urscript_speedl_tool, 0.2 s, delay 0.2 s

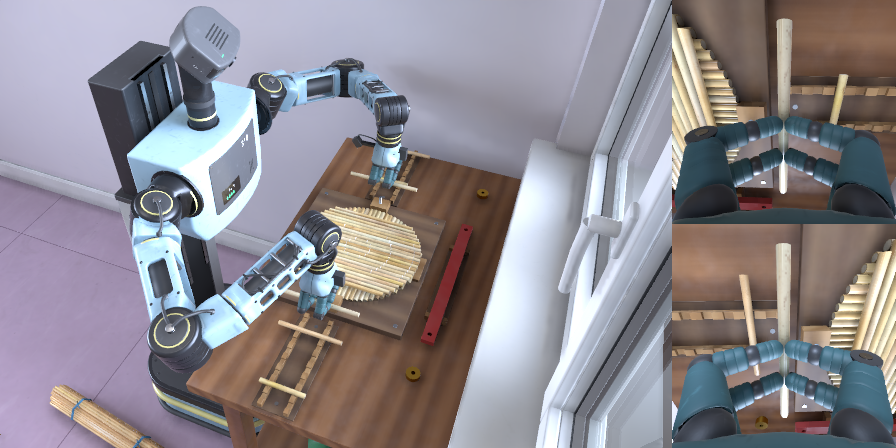R -26 1001 775, 1 100 2, 37 -3 93, 0, tips 19 -8 109, 19 8 109, -19 8 109, -19 -8 109. L 132 1001 1167, -1 100 -2, 37 3 93, 0, tips 19 8 109, 19 -9 109, -19 -9 109, -19 8 109. Base. Camera 1048, 0 70 71, 100 -1 0

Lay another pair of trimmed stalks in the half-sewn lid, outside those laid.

speedl(in_tool([-0.010, 0.087, 0.112, -0.13, -0.01, 0.00]), a=5) # right
rq_move(255) # right
set_thumb([0.000, 0.000, 0.000]) # right
set_index([0.000, 0.000, 0.000]) # right
set_middle([0.000, 0.000, 0.000]) # right
set_ring([0.000, 0.000, 0.000]) # right
speedl(in_tool([-0.011, -0.087, 0.111, 0.13, 0.02, -0.02]), a=5) # left
rq_move(255) # left
set_thumb([0.000, 0.000, 0.000]) # left
set_index([0.000, 0.000, 0.000]) # left
set_middle([0.000, 0.000, 0.000]) # left
set_ring([0.000, 0.000, 0.000]) # left
set_base([0.000, 0.000, 0.00])
